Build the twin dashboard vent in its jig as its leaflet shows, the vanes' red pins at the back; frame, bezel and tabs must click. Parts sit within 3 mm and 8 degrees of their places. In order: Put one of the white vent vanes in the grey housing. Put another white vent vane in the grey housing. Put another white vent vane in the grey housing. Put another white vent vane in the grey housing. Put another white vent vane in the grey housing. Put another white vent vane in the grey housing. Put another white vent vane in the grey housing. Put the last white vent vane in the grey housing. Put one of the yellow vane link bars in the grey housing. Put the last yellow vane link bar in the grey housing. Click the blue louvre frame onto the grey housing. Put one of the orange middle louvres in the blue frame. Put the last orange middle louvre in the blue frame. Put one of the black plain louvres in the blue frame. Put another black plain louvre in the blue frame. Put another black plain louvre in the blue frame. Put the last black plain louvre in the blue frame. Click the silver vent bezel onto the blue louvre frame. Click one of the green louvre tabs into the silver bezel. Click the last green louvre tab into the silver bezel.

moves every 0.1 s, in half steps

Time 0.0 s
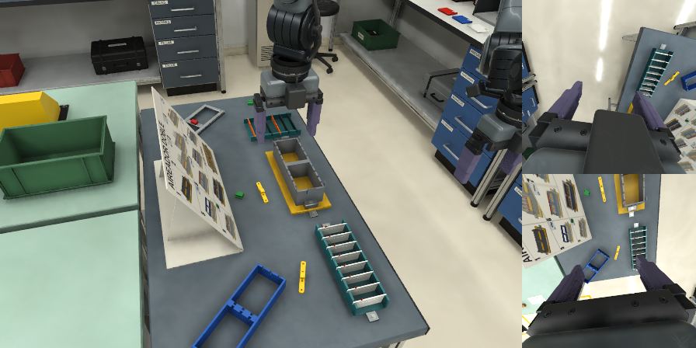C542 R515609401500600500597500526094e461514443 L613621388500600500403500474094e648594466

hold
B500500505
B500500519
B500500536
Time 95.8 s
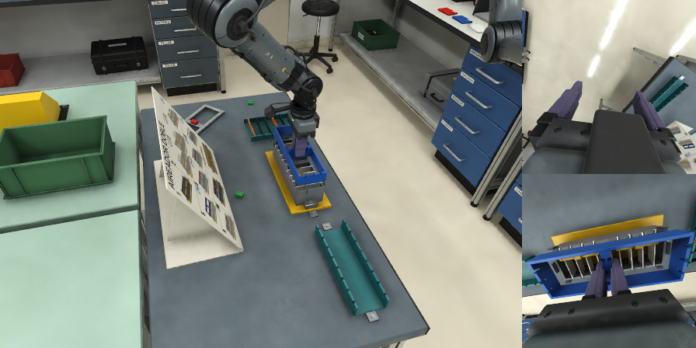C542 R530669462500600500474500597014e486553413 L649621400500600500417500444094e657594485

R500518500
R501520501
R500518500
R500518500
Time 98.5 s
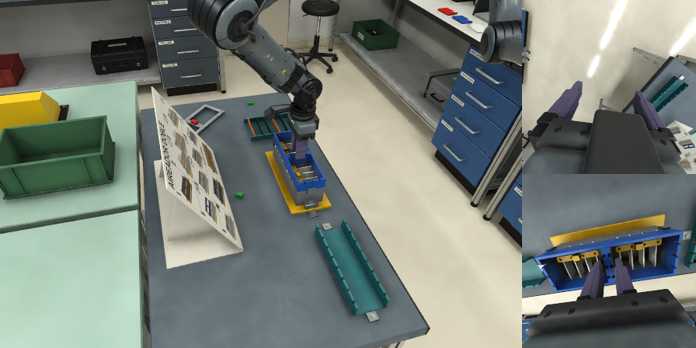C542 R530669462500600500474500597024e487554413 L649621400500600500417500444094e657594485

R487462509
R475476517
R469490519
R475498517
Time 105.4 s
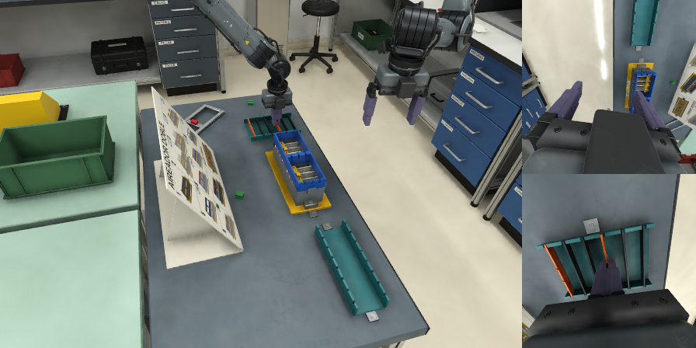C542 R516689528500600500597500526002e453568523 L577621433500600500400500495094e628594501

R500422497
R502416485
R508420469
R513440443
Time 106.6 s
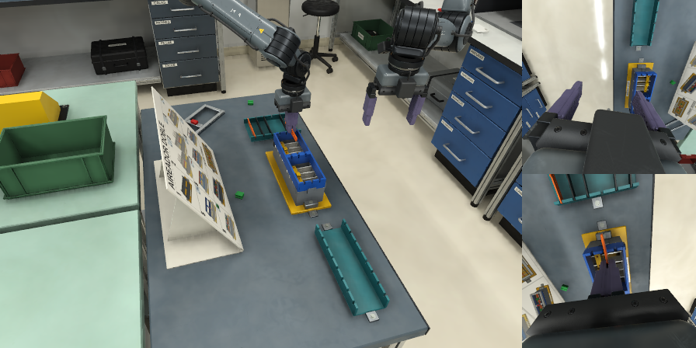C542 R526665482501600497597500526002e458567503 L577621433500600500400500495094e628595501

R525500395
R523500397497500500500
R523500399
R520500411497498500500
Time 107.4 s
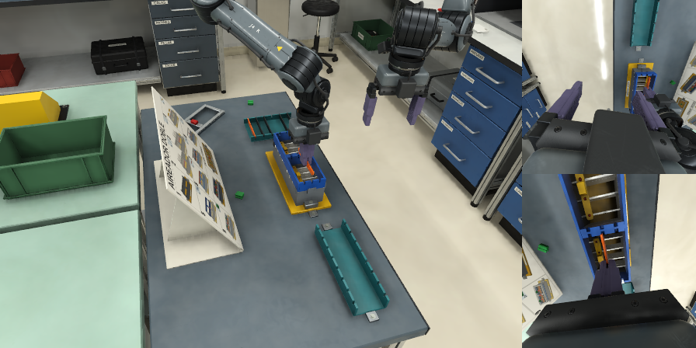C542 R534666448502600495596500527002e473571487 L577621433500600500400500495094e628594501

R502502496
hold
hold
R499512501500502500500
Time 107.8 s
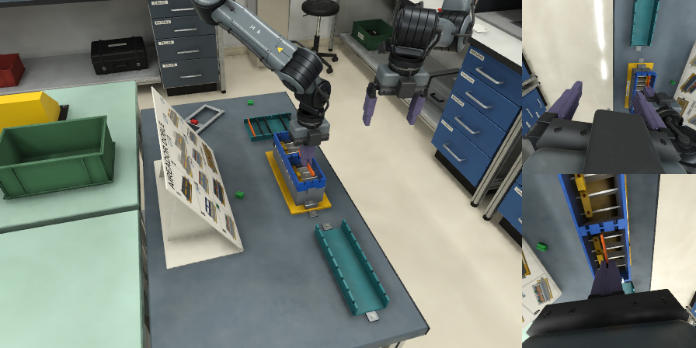C542 R534666447502600494596500527002e473571486 L577621433500600500400500495094e628594501

R499522501
R500520503
R500514503
R498510504
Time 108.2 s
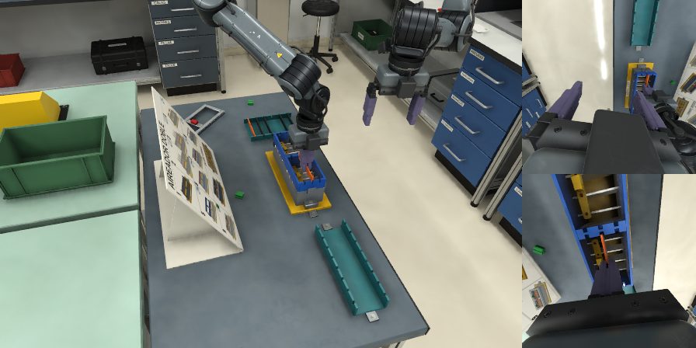C542 R534670447502600494597500526002e474572487 L577621433500600500400500495094e628594501

R498506507501500501500
R498506507505500503500
R498506504510500502500
R500510503
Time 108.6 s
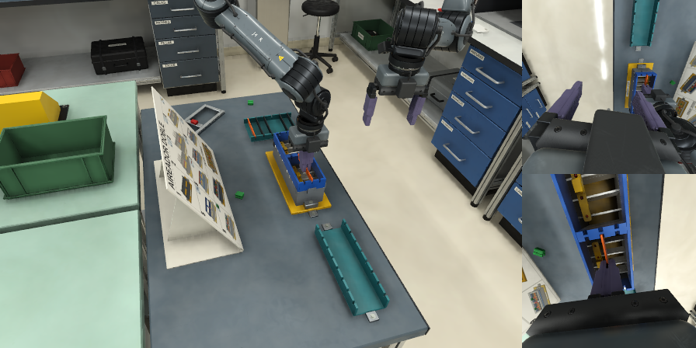C542 R534671448500600498597500526002e476573486 L577621433500600500400500495094e628594501

R500512500
R500508500501500501500
hold
R500502500
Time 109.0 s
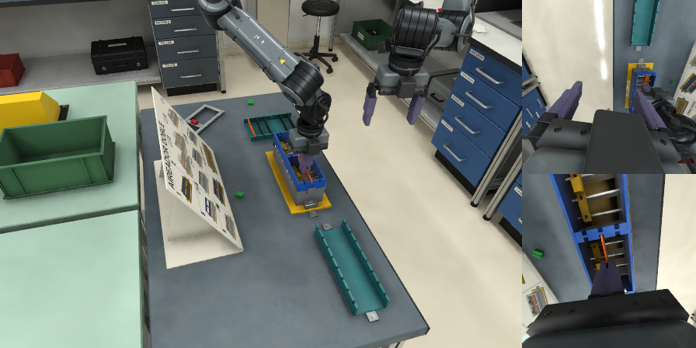C542 R534673448500600499597500526002e477574485 L577621433500600500400500495094e628594501

hold
R500502500500500500511
hold
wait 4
R500498500
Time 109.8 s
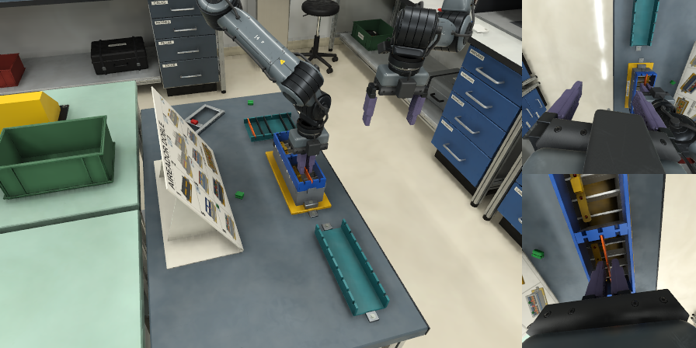C542 R534673448500600499597500526013e477574485 L577621433500600500400500495094e628594501

R500486500
R500470500
R497452505e480478496
R489444518e472472501
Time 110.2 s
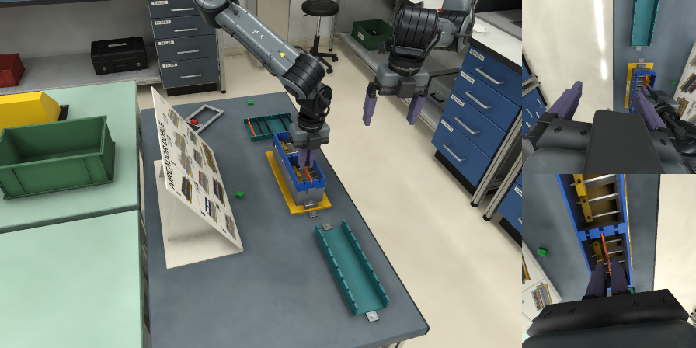C542 R534667449500600499597500526013e475571485 L577621433500600500400500495094e628594501

R479456534
R470478553
R463498573
R457512584
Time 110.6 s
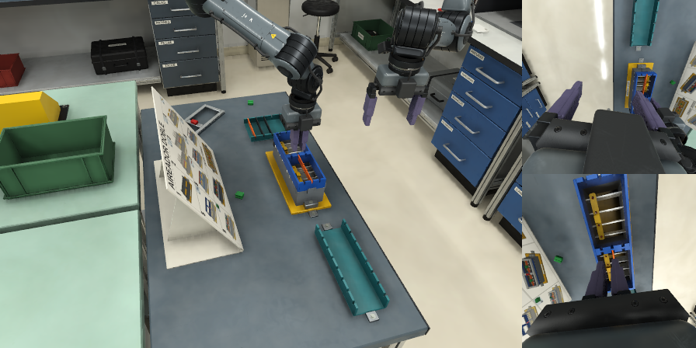C542 R529661457500600499597500526013e466567491 L577621433500600500400500495094e628594501

R453518589
R452518591
R451518589
R451520589
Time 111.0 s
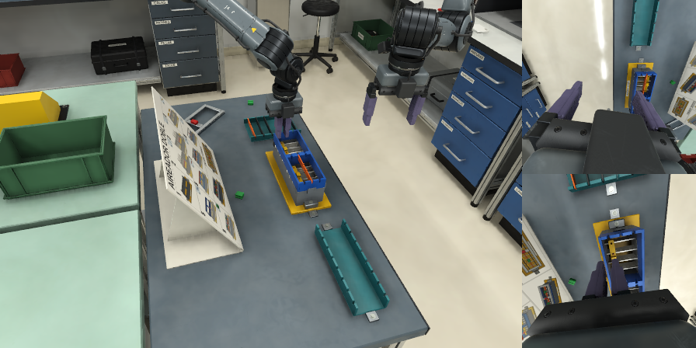C542 R517665479499600499597501526013e455563505 L577621433500600500400500495094e628594501

R452520591
R453518589
R453518589
R452518588
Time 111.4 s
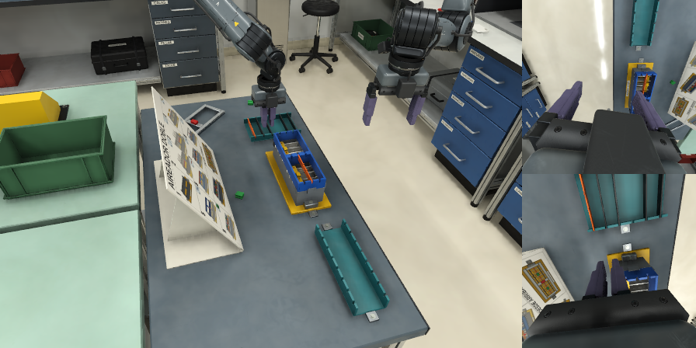C542 R507669499499600499597501526013e446555518 L577621433500600500400500495094e628594501

R451522589
R454526584500500497500
R462542571
R473558554e505518509
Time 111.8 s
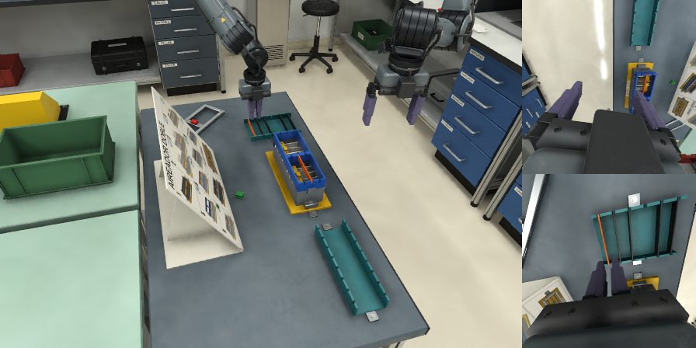C542 R497676518500600500597500526013e443549526 L577621433500600500400500495094e628594501

R485568532e514538498
R493568514
R498552507
R500534503
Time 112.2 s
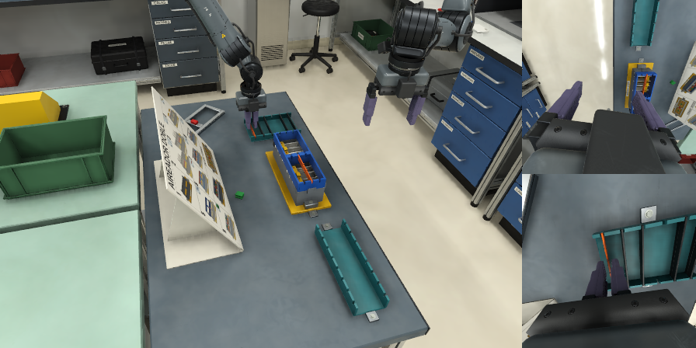C542 R495688523501600500597500526013e446558526 L577621433500600500400500495094e628594501

R499516499
hold
hold
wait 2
R500500500500500500487
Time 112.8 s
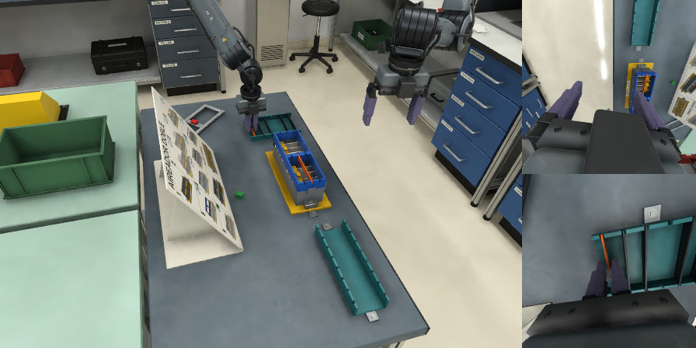C542 R494691523501600500597500526013e447559526 L577621433500600500400500495094e628594501

hold
hold
hold
R500498500
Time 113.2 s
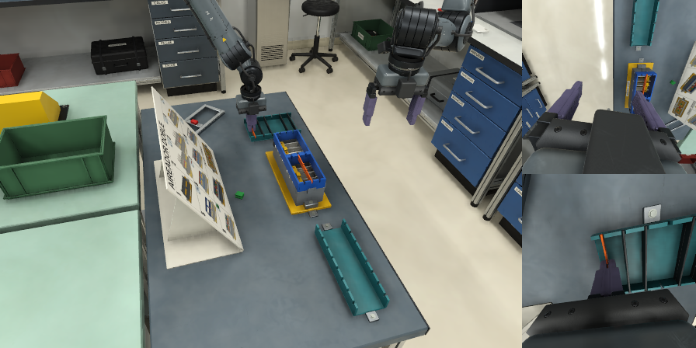C542 R495691523501600500597499526002e447559526 L577621433500600500400500495094e628594501

R500486500
R499468499
R503446495
R509428486
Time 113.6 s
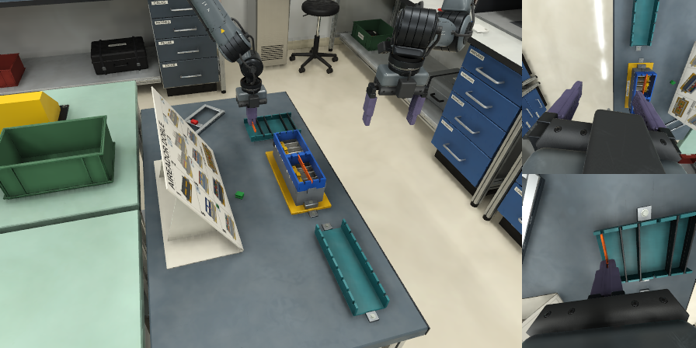C542 R495682522501600500597500526002e445554526 L577621433500600500400500495094e628594501

R520424471501500501500
R531430454
R547446435503500500500
R554462425504500502500
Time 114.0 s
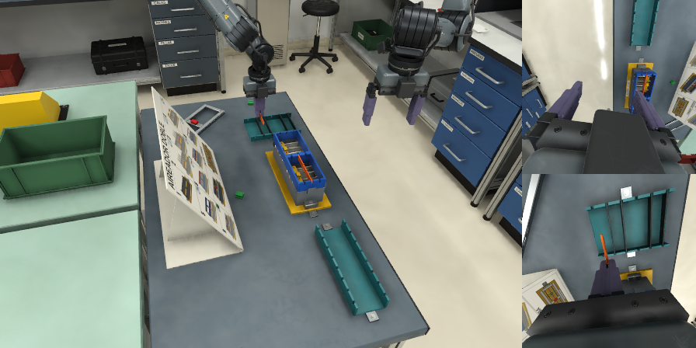C542 R503668510500600501597500526002e443548523 L577621433500600500400500495094e628594501

R557470420504500502500
R559472419504500502500e534548438
R556474418504500502500
R556474418504500502500
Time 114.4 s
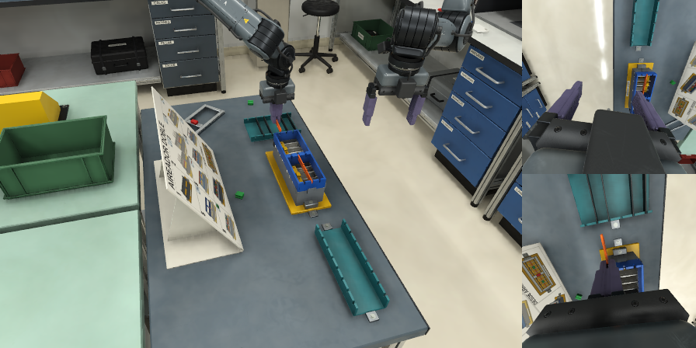C542 R516662492499600503597500526002e450558511 L577621433500600500400500495094e628594501

R553478427504500502500
R547486435
R536504450501498501500
R525524465501498501500
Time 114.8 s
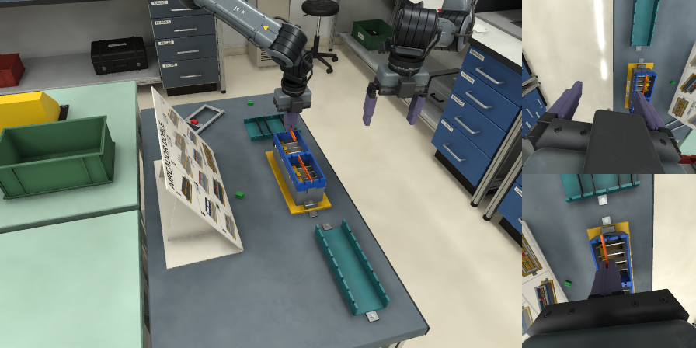C542 R525661479498600505596500526002e460566499 L577621433500600500400500495094e628594501

R514532482
R505528493
R500516500
hold
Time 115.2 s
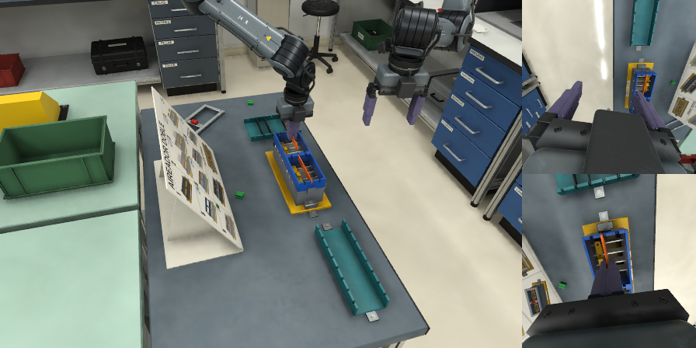C542 R526666477498600505596500526002e463569498 L577621433500600500400500495094e628594501

R500500500
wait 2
R500512500
R500522500501502501500
R501520501
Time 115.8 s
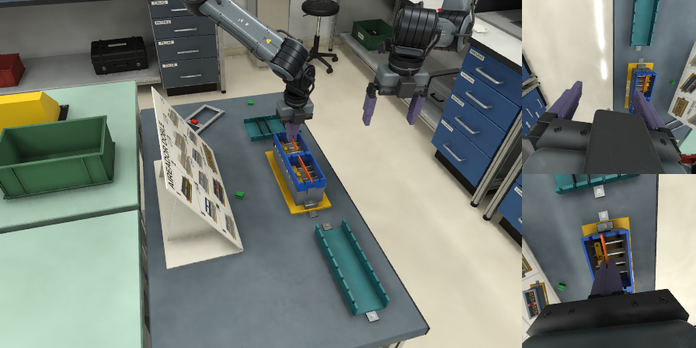C542 R526668477498600506597501526002e464570498 L577621433500600500400500495094e628594501

R501514499
R500510494497500500500
R502506493496500498500
R502506493493500498500
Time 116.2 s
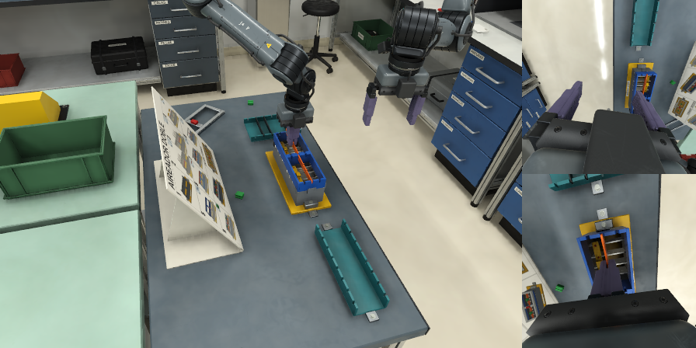C542 R526671477498600505597501526002e464571498 L577621433500600500400500495094e628594501

R502506496492500497500
R501508499493500498500
R499510501
hold
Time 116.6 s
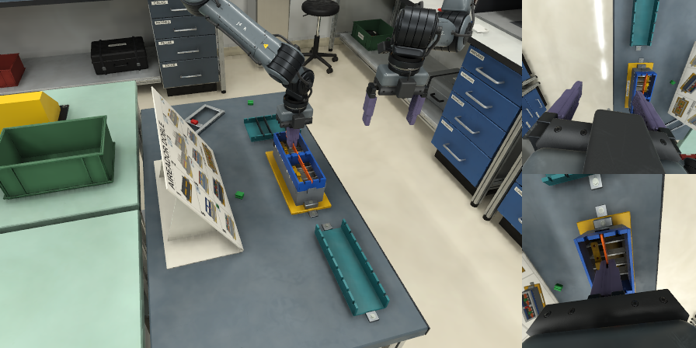C542 R527672477499600500597501526002e463571501 L577621433500600500400500495094e628594501

hold
hold
R500502500500500500511
hold
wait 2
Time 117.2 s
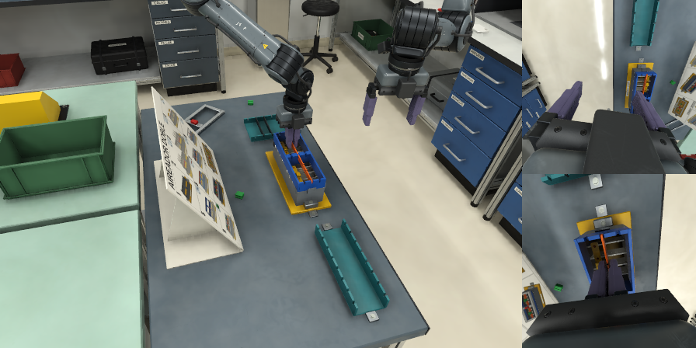C542 R526673477499600500597501526013e463571501 L577621433500600500400500495094e628594501

hold
hold
R501492501
R501478501
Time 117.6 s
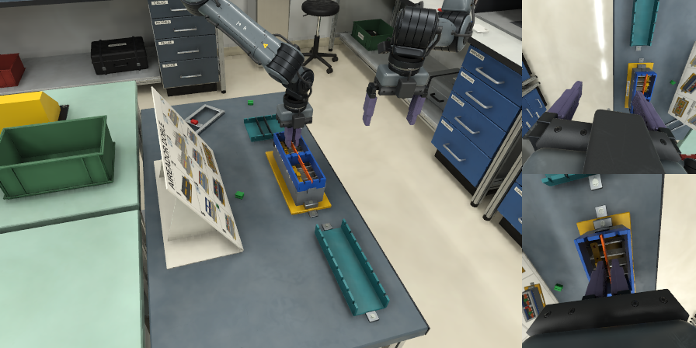C542 R527672477499600500597501526013e463571501 L577621433500600500400500495094e628594501

R498462504e489482494
R494450511e483474496
R487460528
R483482547
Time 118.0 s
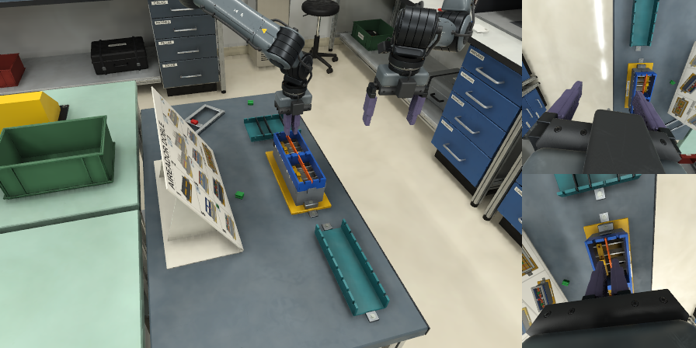C542 R525663480499600499597501526013e459566501 L577621433500600500400500495094e628594501

R477506568
R471526582
R467536590
R467536593501500499500
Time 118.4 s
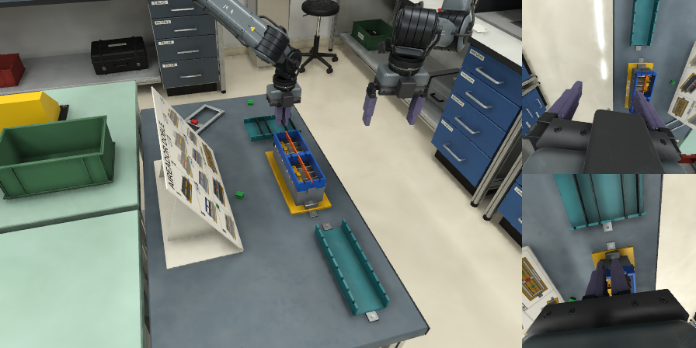C542 R518669500499600500597501526013e453563511 L577621433500600500400500495094e628594501

R466536594
R466536594
R469538589e485486534
R473542578
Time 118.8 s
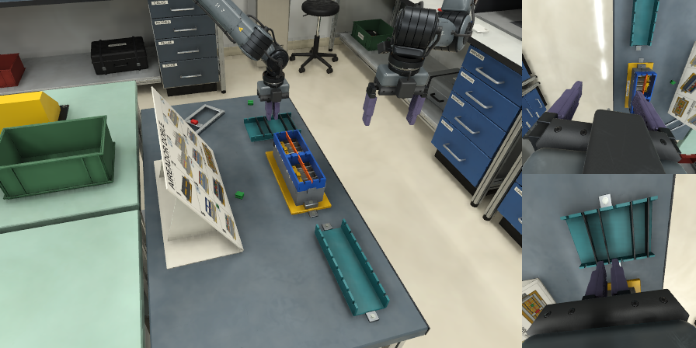C542 R511677520499600501597501526013e448559521 L577621433500600500400500495094e628594501

R480550555
R489560533
R496558514
R500544503
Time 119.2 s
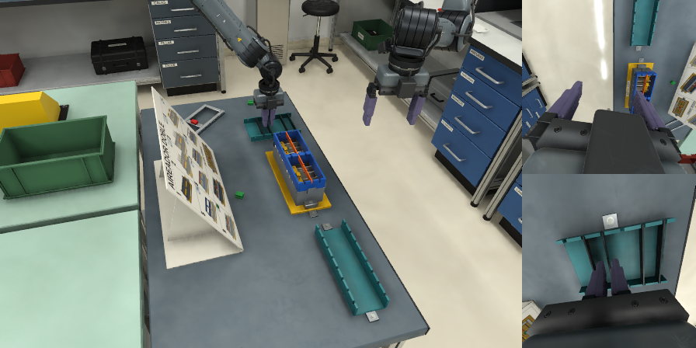C542 R509689526500600500597500526013e450565524 L577621433500600500400500495094e628594501

R500526500
R500510500
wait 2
R500498500500500500487
hold
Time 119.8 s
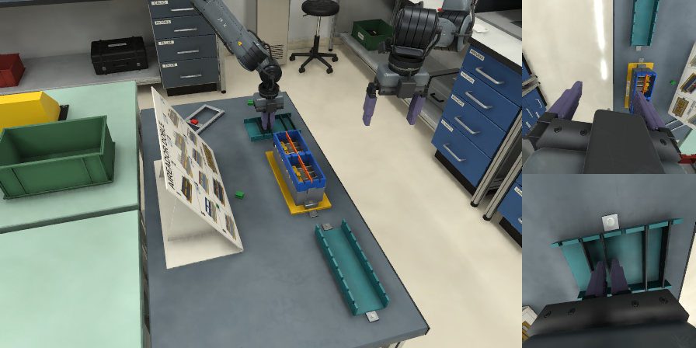C542 R509692526500600500597500526013e451567525 L577621433500600500400500495094e628594501

hold
hold
hold
hold
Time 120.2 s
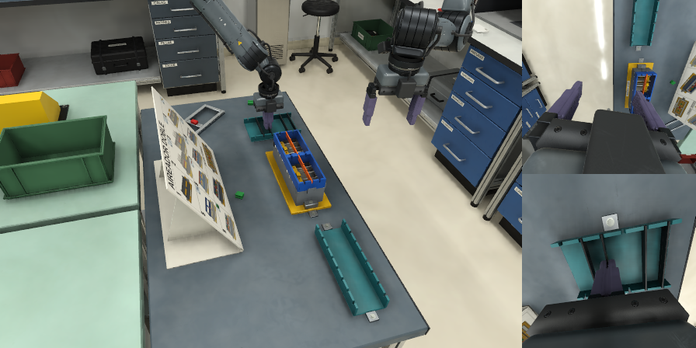C542 R509691526500600500597500526002e451567524 L577621433500600500400500495094e628594501

R500492500
R500478500
R499456499
R499432499
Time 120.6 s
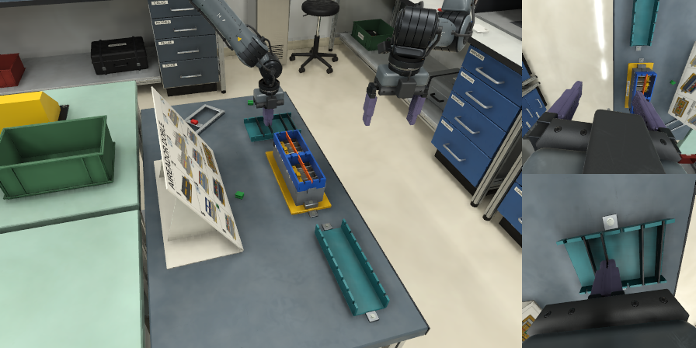C542 R509686526500600500597500526002e449563525 L577621433500600500400500495094e628594501

R504418489
R510418478
R518432457
R527452434499500499500e505496469
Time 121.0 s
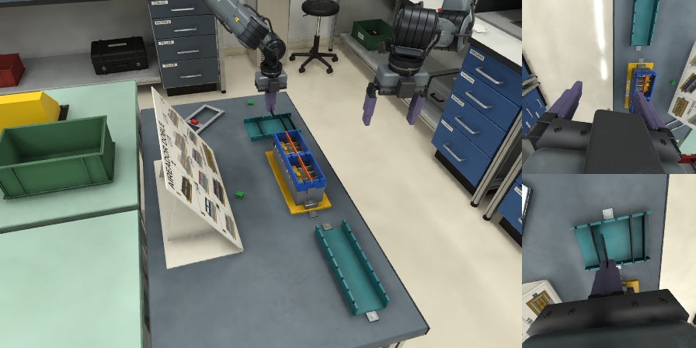C542 R511669521500600500597500526002e445554524 L577621433500600500400500495094e628594501

R534474414497500500500e517520456
R539490405497500500500
R540498403
R539500402
